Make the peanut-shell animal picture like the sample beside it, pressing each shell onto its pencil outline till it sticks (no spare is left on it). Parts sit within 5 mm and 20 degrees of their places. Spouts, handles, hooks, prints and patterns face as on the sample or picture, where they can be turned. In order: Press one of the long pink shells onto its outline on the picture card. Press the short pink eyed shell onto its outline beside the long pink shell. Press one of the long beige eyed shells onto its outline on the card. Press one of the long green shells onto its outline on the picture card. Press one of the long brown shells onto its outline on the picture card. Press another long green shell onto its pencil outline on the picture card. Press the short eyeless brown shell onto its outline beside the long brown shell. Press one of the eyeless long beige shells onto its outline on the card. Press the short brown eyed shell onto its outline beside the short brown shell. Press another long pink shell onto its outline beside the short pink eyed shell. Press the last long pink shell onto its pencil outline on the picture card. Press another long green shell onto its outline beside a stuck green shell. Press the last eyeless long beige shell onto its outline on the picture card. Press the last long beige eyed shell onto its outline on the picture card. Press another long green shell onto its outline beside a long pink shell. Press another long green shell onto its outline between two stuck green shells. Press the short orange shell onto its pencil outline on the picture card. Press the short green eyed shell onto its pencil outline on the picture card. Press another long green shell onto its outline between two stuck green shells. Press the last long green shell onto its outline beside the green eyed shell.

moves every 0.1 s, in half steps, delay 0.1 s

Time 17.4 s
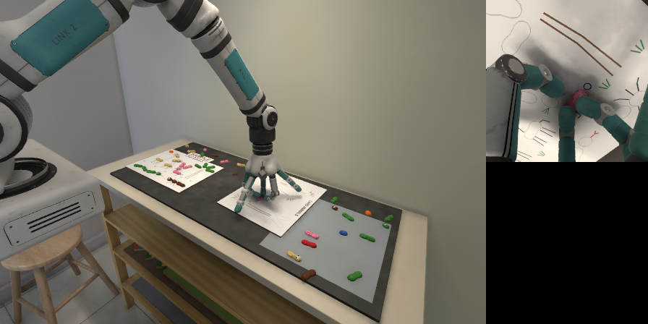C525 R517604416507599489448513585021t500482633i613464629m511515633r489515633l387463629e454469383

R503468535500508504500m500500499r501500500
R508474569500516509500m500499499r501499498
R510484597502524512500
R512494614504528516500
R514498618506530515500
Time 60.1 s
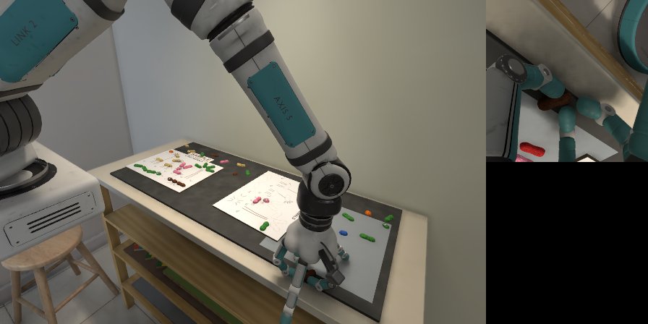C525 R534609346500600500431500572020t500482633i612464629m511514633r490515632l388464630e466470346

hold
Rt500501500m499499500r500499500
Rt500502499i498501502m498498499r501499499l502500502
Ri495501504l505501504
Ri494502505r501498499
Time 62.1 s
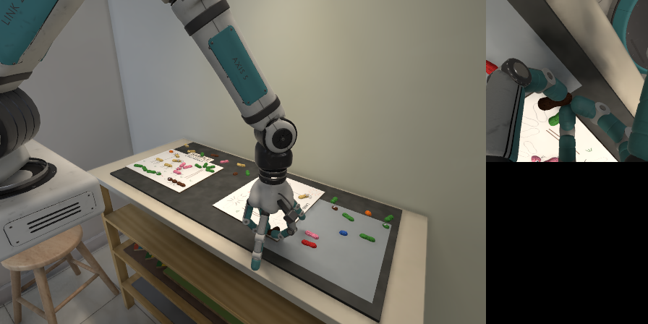C525 R513599374504600497420505559011t500486633i604466636m507510632r492512633l396466637e450456359

R420500596498482496500
R422502595498484496500
R424506594500484496500
R429512587501484497500
R446518564500488500500
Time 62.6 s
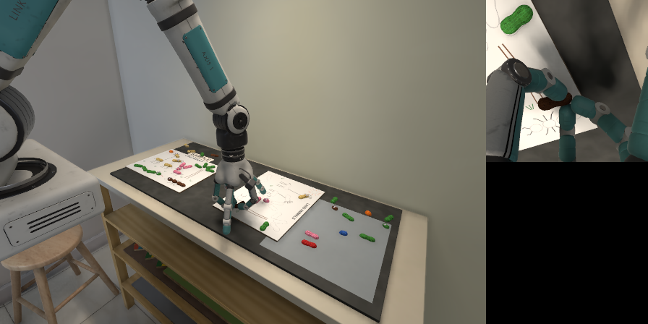C525 R493601400508600496411509546011t500486633i604466636m507510632r492512633l396466637e440454372

R468520538500492500500
R486512517
hold
hold
hold
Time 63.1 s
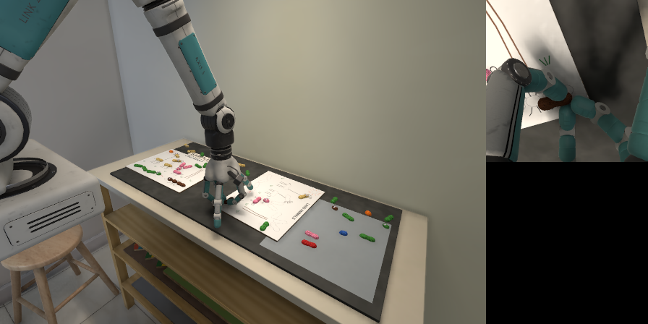C525 R489604405508600496410510542011t500486633i604466636m507510632r492512633l396466637e440455376

hold
hold
hold
R503500496
hold
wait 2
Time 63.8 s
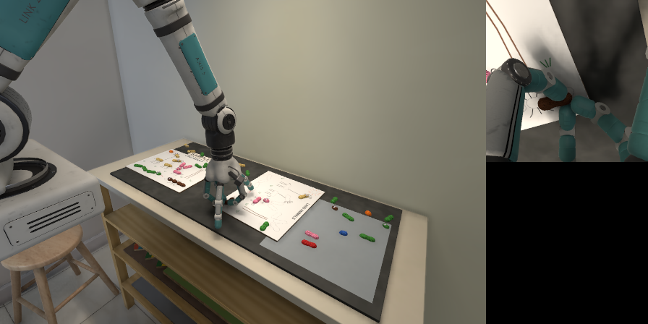C525 R489604405508600496410509542011t500486633i604466636m507510632r492512633l396466637e440455376

R496504500
R492512502500502500500
R494512501
R497508499
R499504498
R499504498
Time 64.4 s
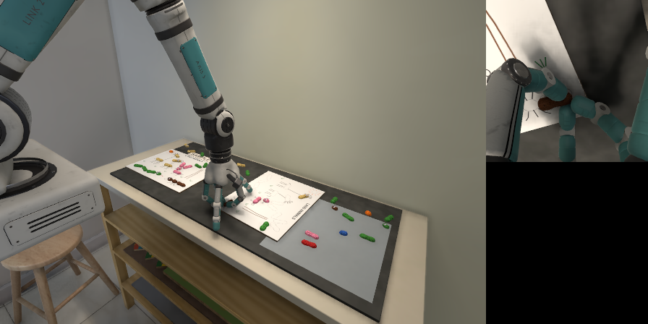C525 R488606405508600496410509543011t500486633i604466636m507510632r492512633l396466637e441456377

hold
hold
hold
Rt500501500r501499499
R499498498t500499500r500499500
Rm500501500r500501500
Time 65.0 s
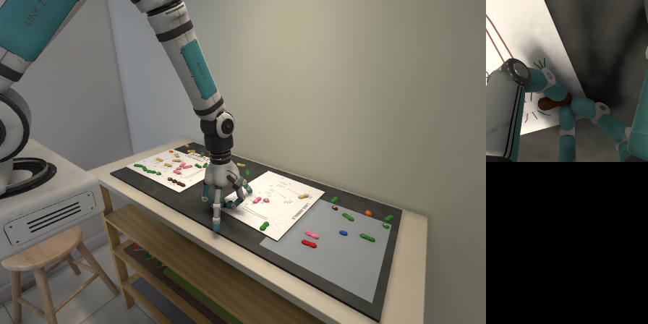C525 R488607405508600496410509543011t500486633i604466636m507510632r492512633l396466637e441457377

Rm501501500r499501500
R499498498t500497500i503499498m503504500r498503500l497499498
Rt500497500i506498496l494498495
Rt500497500i506498495l493498494
Ri506499495l494498495
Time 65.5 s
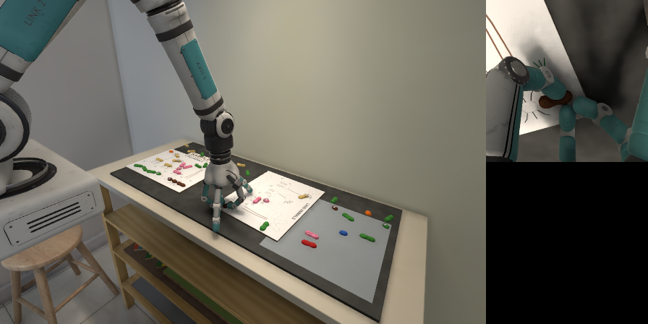C525 R488607405508600496410509543018t500483633i608465633m509513632r490514633l393465634e441457377

R499498498i504499497
R499494498l498499498
R499492498
R499488498
R506486499501500497500
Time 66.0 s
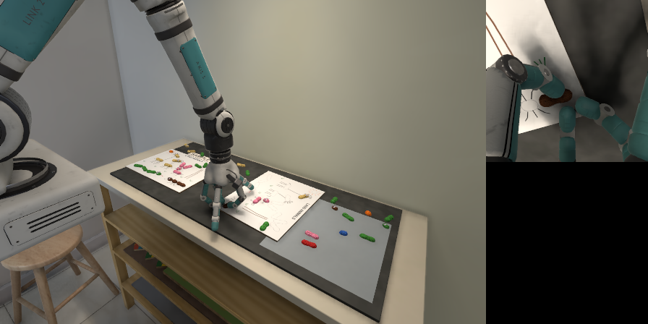C525 R488606405508600496410509543020t500482633i613463629m510514632r490515633l388464630e440456377

R517486502498500492500
R525492504496500493500
R525496504
R519500501
hold
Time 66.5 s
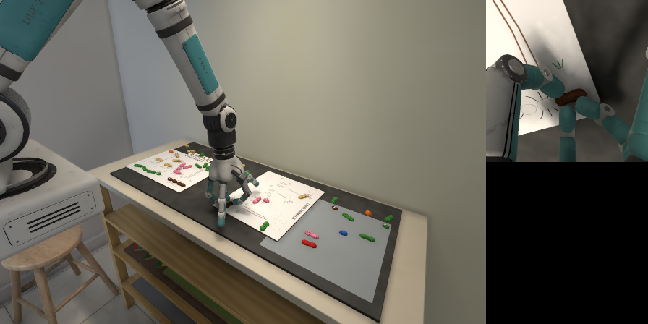C525 R493604406512599494411513543020t500482633i613463629m510514632r490515633l388463629e441456377

hold
hold
hold
R499502498
R499506498
R500508500
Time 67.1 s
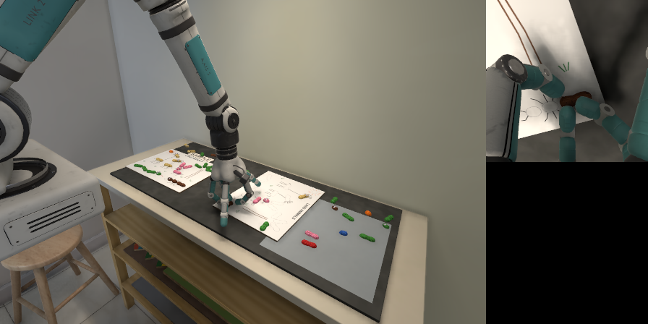C525 R494604406512599494411513543020t500482633i613463629m510514632r490515633l388463629e442457377

R500508500
R499506498
R499508498m501501501
Rm501502502
Rr499501502
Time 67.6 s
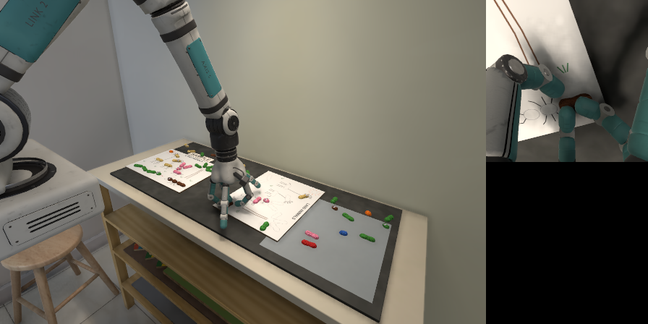C525 R493606407512599494411513543018t500482633i613463629m510513630r490514631l388463629e442458378

Rm501503504
Rm501504504r499502503
R501504497
R501496497m501505505r499502504
R500486500
R493476513500496500500m502504504
R485470531500490500500m501501501r500500499
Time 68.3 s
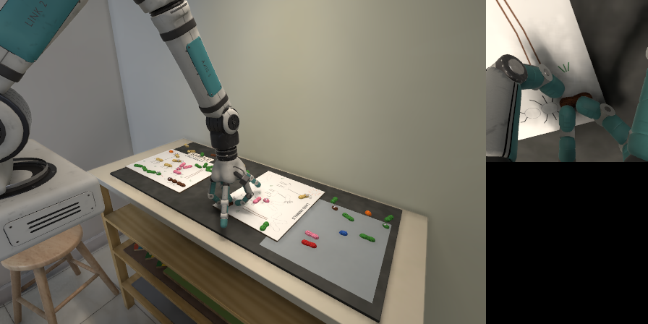C525 R494604407512599494411513543022t500482633i613463629m511517635r489515635l388463629e441456377

R475474562501482502500m500498498
R466482592502474504500r500499498
R458490607502470504500
R456496611503468505500m499499499
R454498612503466505500
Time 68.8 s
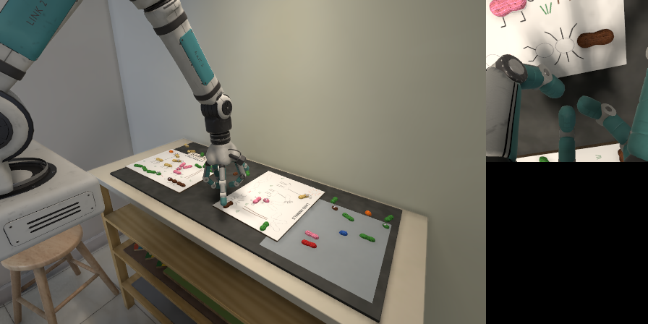C525 R485599429511599497403511523021t500482633i613463629m511515633r489515633l388463629e435457386

R456498611501468506500
R457498613501468506500
R457500613501468506500
R457498613501468506500
R458498612503468505500
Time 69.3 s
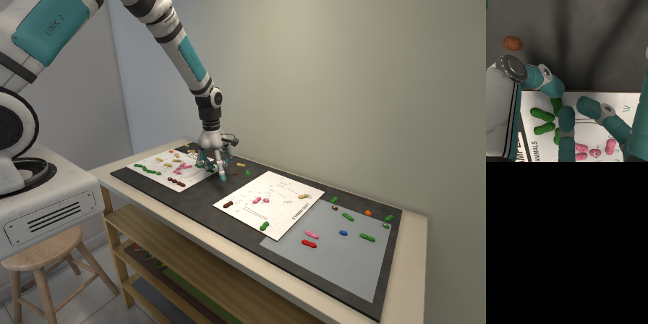C525 R473599460506600499400506492020t500482633i613463629m510515633r489514633l388463629e431466401

R457498610502468504500
R457500610500468504500
R459506609498468505500
R462514601500470504500
R470522574502478504500
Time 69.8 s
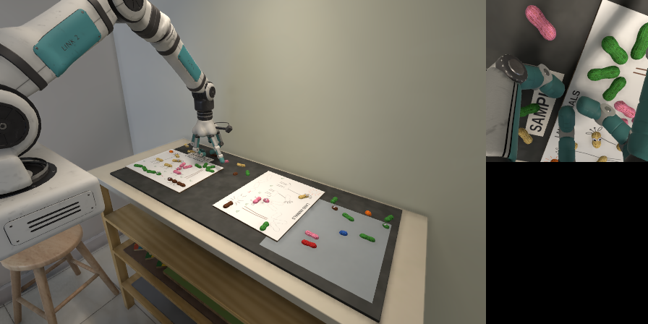C525 R462600491501600499407501463020t500482633i613463629m510515633r489514633l388463629e427481415

R483522544502486504500
R493514517
hold
hold
hold
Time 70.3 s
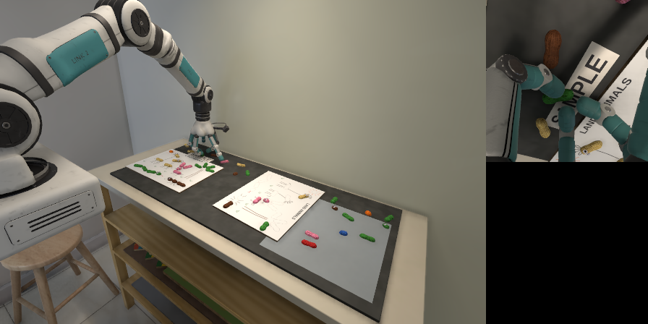C525 R459605500500600500411500455020t500482633i612463629m510515633r489514633l388463629e427487419

hold
hold
R496502497
R492506498
R489508497
R491508496500502500500
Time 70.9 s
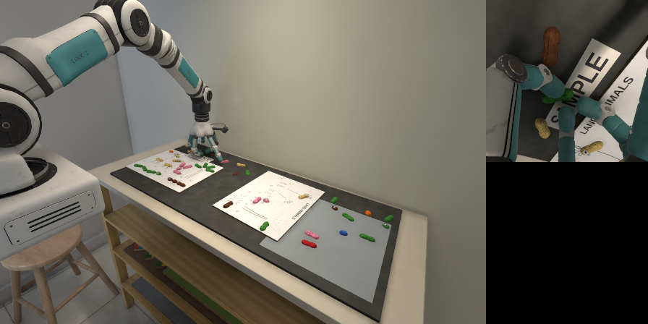C525 R457606500500600500411500455020t500482633i612463629m510515633r489514633l388463629e426488419

R494508497
R496510497
R499510498
R501506497
R501502497
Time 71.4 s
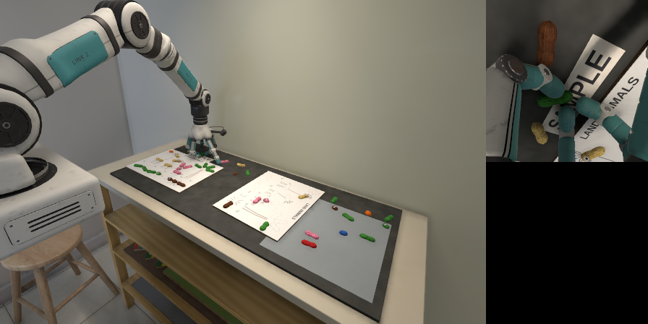C525 R456609500500600500410500456020t500482633i613463629m510515632r489514633l388463629e426489420

hold
Rm501500500
hold
Rt500502500m500499500r501499500
Rt500505500m498496501r503496500
Rt500505500
Rm498497501
Rt500502499i499500501m499498499r501498499l501501502
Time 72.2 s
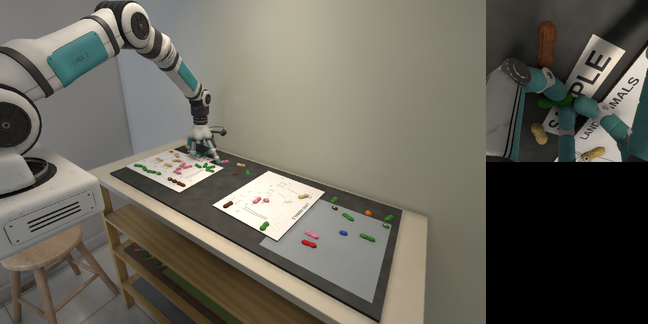C525 R456609500500600500410500456013t500486633i612463629m509512633r491512633l388463629e426489420

Ri498501502r501498498l504501504
Ri497501503l505502504
Ri497501503l505501504
Ri497501503m500501500
Rl504501503
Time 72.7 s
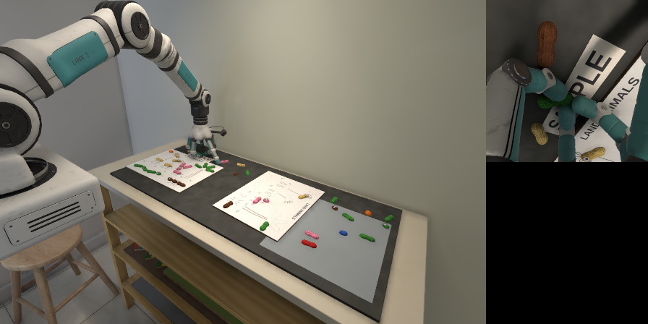C525 R456609500500600500410500456012t500487633i609464633m508511632r491512633l393465634e426489420

hold
hold
R500492496
R502482495
R511466487500506500500
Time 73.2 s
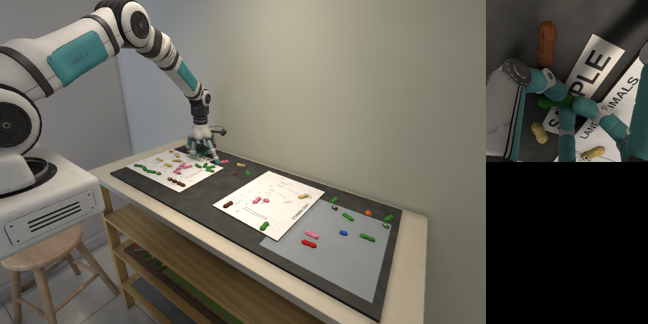C525 R456607499500600500410500456012t500487633i608465633m508511632r491512633l396466636e426488420

R528454476501514497500
R552458453501526497500
R571472434501536497500
R584486424501544497500
R587494421500546496500
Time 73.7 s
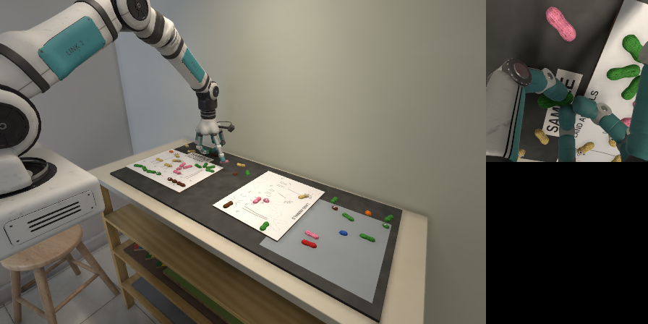C525 R471599486502600501402502481012t500487633i608465633m508511632r491512633l396466636e432478411

R587498421500546496500
R587498421500546496500
R587498421500546496500
R587498421500546496500
R587500421498544496500
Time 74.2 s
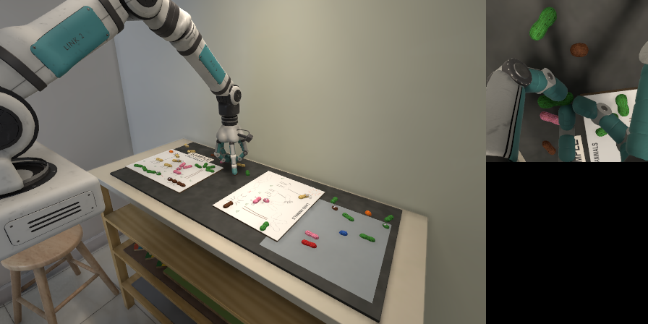C525 R494599465506600499403506525012t500487633i608465633m508511632r491512633l396466636e441474402

R588500422498544496500
R586506423497544495500
R579512427497542495500
R557518446498532496500
R536518466499518498500
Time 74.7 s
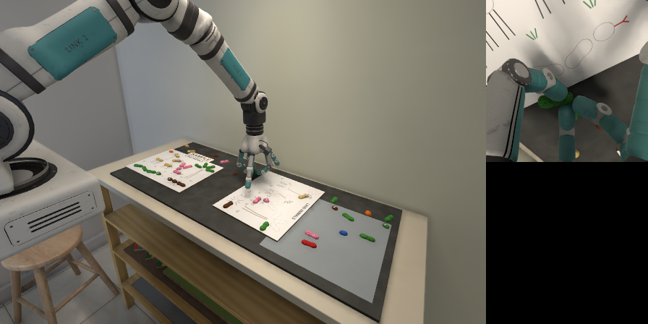C525 R515602446507600495420509559012t500487633i608465633m508511632r491512633l396466636e452477395

R515512485499508498500
R504504495
hold
hold
hold
hold
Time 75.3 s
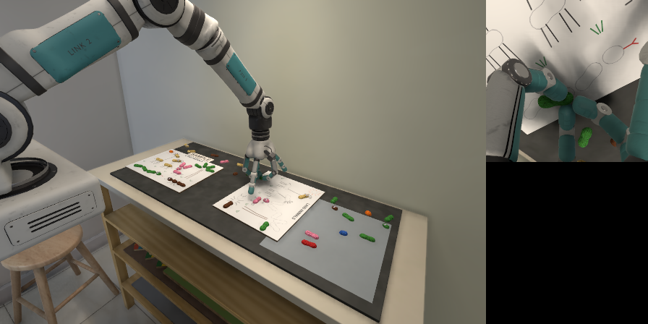C525 R518604444508600494422510561012t500487633i608465633m508511632r491512633l396466636e453478395

R497498499
hold
hold
R499496498
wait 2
R498506501500502500500
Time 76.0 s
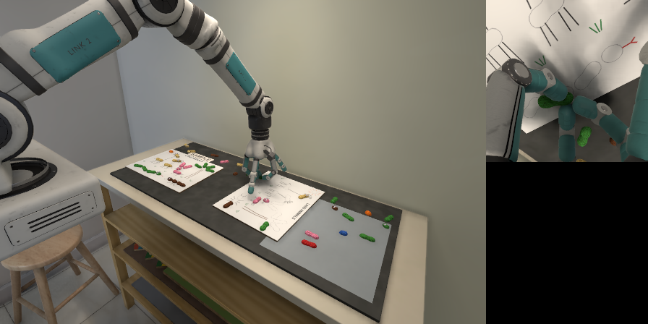C525 R517604445508600494422510561012t500487633i608465633m508511632r491512633l396466636e453478395

R497512504
R497512504500502500500
R497508499
R499506498
R499504498
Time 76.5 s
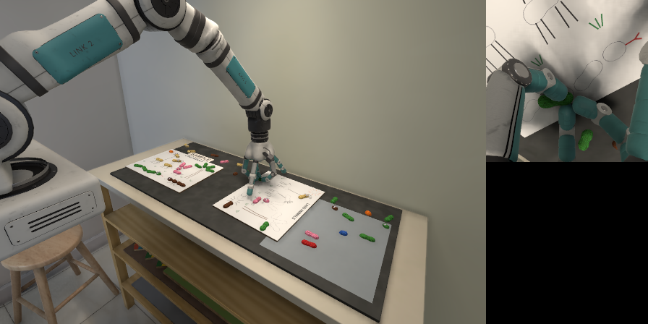C525 R517606445508600494423510563012t500487633i608465633m508511632r491512633l396466636e453480396

hold
hold
hold
Rt500501499r500499499
Rt500501500r500499500
Rt500499500r500501500
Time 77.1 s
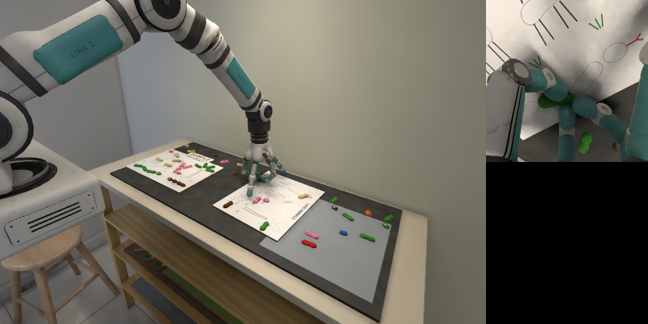C525 R517607445508600494423510563012t500487633i608465633m508511632r491512633l396466636e453480396

Rm501501500r499501500
Rt500498500m501502500
Rt500496500i502499498m502503500r498502500l496499497
Ri503499497l494498495
Ri504499496l493498494
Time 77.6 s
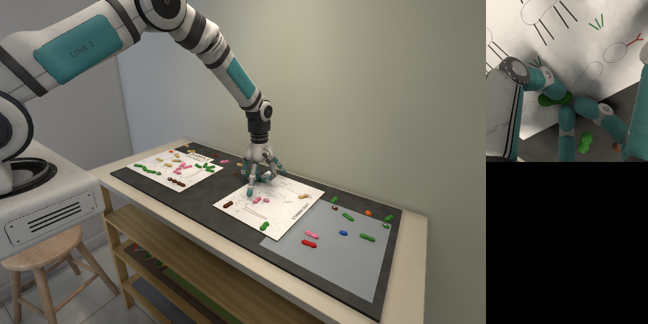C525 R517607445508600494423510563018t500483633i609464633m510514632r490514633l393465634e453480396

Rl494498495
hold
R499496498
R499494498
R499492498
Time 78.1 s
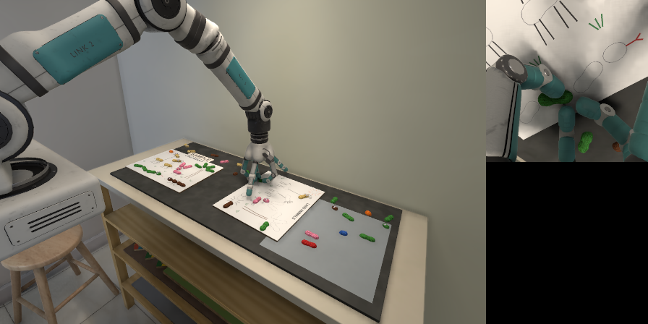C525 R517606446508600494423510563020t500482633i612464630m510514632r489514633l387463629e453480396

R499488498
R505486497499500498500
R516486496497500495500
R525490496494500494500
R525496496
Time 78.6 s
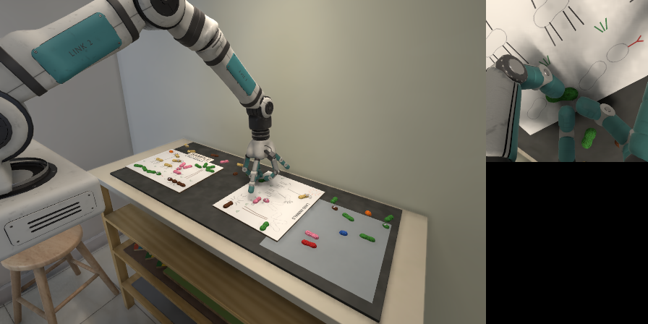C525 R520604445510599492423513562020t500482633i612464630m510515632r489514633l387463629e453480396

R518500495
hold
hold
hold
R500502500
R502506499
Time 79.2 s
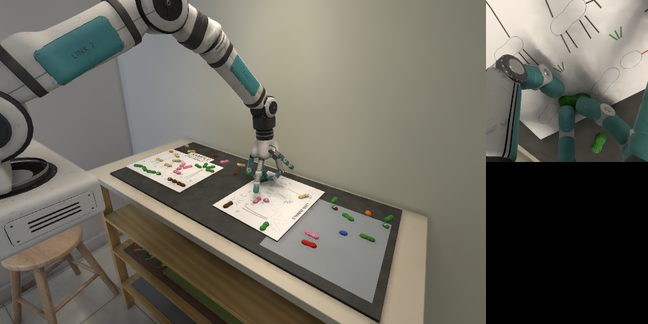C525 R522604445511599491423514562020t500482633i612464630m510515632r489514633l387463629e454481396

R502508499
R500508500
R499508498
R499508498m501501502
hold
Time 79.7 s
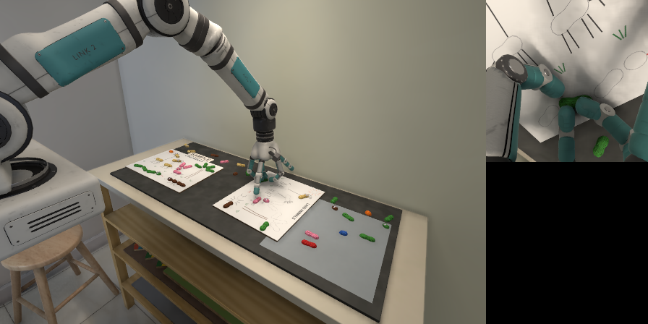C525 R523606445511599491423514562019t500482633i612464630m510513631r490513632l387463629e455482396

Rr500502502
Rm501502503
Rm501503504
Rr499503502
R500496496
R496486497500502500500m501504504r499503502
R487476505503504501500m501503504
R471470514504508503500m500501500r500499500
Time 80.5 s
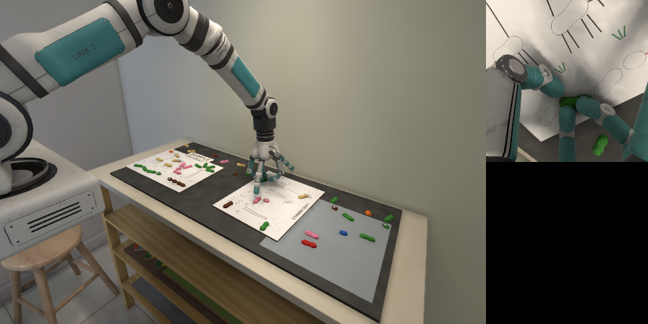C525 R522604445510599491423513563022t500482633i612464630m511516634r489516633l387463629e454480396

R443474529506518506500m500499498
R418484542507526508500
R408498548509528509500m500499499
R411510546510526510500
R435520536508520507500m500499500
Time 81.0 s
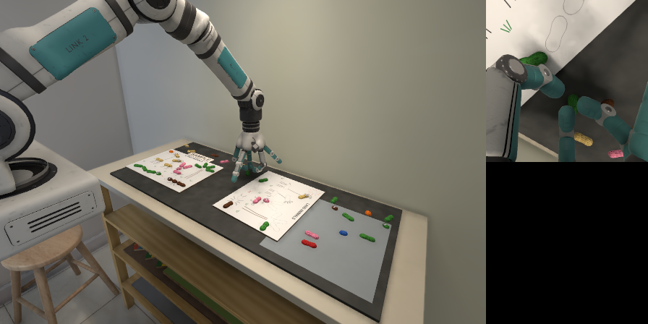C525 R504601455503600497437505577021t500482633i612464630m511515633r489515633l387463629e446475399

R459524520505512504500
R481516508504506503500
hold
hold
hold
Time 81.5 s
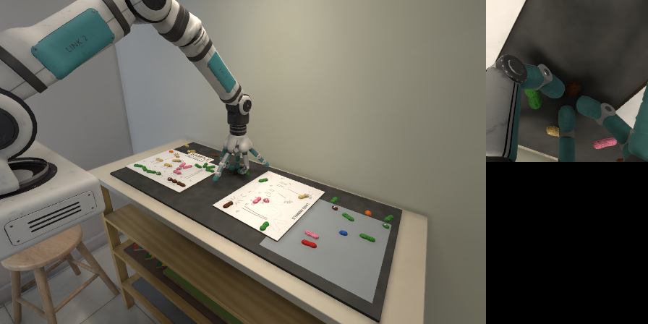C525 R496605460500600500443500582020t500482633i612464630m511514633r489515633l387463629e445476400

hold
R499502503
R498506505500502500500
R498508508
R498508508500502500500
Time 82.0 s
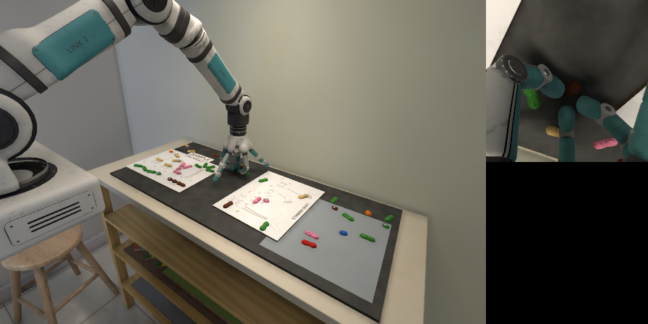C525 R496606461500600500444500583020t500482633i612464630m511514633r489515633l387463629e445477402

R497510504
R500512500
R501510497
R501506497
R499502498
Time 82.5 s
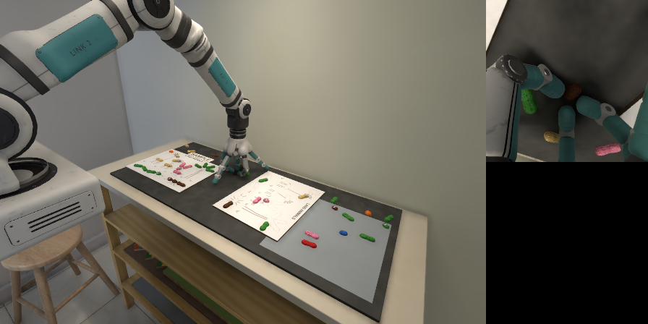C525 R496609462500600500444500583020t500482633i612464630m511514633r489515633l387463629e446479403

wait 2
Rr500501500
Rt500502500m498499500r502499500
Rt500505500m497496500r503496500
Rt500505500r503496500
Rt500502499i499500501m499498499r501498499l501501501
Rt500501498i496501503m499498498r501499498l503501503
